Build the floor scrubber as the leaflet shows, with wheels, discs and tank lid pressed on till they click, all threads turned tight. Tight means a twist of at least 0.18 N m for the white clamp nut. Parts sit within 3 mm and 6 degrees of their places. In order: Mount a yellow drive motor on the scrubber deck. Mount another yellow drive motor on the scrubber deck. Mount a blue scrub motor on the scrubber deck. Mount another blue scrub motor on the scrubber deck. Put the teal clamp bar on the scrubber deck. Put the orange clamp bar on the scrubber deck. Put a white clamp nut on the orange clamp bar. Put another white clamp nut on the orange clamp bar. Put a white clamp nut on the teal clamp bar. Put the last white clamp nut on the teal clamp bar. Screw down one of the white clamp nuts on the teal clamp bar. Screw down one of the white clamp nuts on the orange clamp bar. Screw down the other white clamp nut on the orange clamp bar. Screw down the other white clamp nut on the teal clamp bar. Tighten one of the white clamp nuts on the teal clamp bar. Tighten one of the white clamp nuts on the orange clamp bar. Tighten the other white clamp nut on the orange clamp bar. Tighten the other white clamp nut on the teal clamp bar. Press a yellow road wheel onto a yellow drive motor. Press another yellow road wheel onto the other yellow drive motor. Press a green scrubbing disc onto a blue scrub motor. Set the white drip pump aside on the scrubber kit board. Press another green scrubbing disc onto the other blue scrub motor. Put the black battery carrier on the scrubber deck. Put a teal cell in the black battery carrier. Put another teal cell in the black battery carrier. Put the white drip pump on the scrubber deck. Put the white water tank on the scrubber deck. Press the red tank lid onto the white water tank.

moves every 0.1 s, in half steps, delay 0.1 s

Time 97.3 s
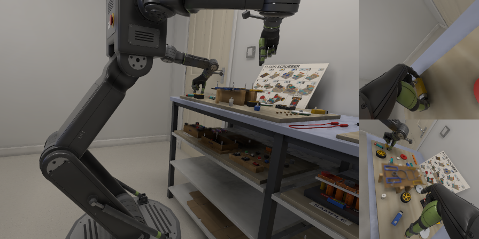C512 R587479478500600500530500595072t515488623i515605624m506543574r490540566l479539560e557448385 L532525602483598490552500415042t515493625i515415625m507457574r490460566l479461560e479466569

Lt500497500i501505500
Lt500490500i501511500m500500498r500499498l501499498
Lt500483499i501518499m500500497r500500497
Lt501482499m500500497r500500497l501500497
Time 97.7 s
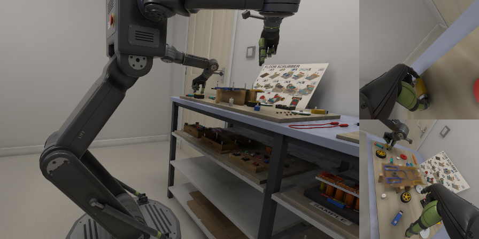C512 R587479478500600500530500595072t515488623i515605624m506543574r490540566l479538560e557448385 L532525602483598490552500415041t515493625i515417626m507457573r490459565l479461558e479466569

Lt501481498i501518498m500500497r500500497l500500497
Lm500500497r500500497
Lm500500497r500500497l500500498
Lm500500497r500500497l501499498
